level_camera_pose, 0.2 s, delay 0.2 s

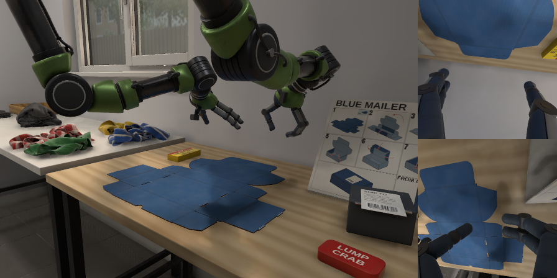R 223 173 898, -13 98 11, 74 17 -65, 45, tips 0 -32 129, 12 30 131, -12 30 131. L 45 155 1010, 53 70 48, -72 6 70, 126, tips 0 75 145, 12 -74 147, -12 -74 147. Base. Camera 330, 0 21 98, 100 -1 0
R556543474487598511574517435045t500500500i500500500m500500500 L511539503553570548428506570126t500500500i500500500m500500500 B500500500

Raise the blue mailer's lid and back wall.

R556554474487598511574517435046 L511550503
